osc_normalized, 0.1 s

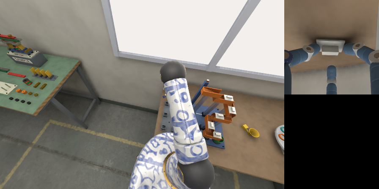R 644 60 27, 44 -21 -87, 76 60 24, 45, tips 0 -31 146, 26 15 146, -26 15 146. Base. Camera 10 168 815, 55 13 -82, 24 -97 0

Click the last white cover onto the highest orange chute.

[0.000, 0.000, 0.024, 0.000, 0.000, 0.000, 0.34, 0.000, 0.000, 0.000, 0.000, 0.000, 0.000, 0.000, 0.000, 0.000, 0.000, 0.000, 0.000]
